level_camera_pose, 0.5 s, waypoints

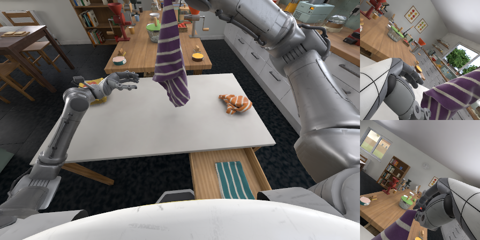R -21 59 513, -21 82 54, -22 -57 79, 0, tips 19 50 131, 26 63 135, 7 61 134, -11 58 131. L -210 338 478, 99 14 9, 9 0 -100, 54, tips 13 -16 134, 25 -86 136, 6 -86 135, -11 -87 131. Base. Camera 1414, 0 80 60, 100 0 0
R495515378479582554478443579000t500500500i500500500m500500500r500500500 L447584369599514509509500400054t500500500i500500500m500500500r500500500 B500500500

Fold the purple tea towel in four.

R495515379493584554470446579000t500511496i497489496m500499499
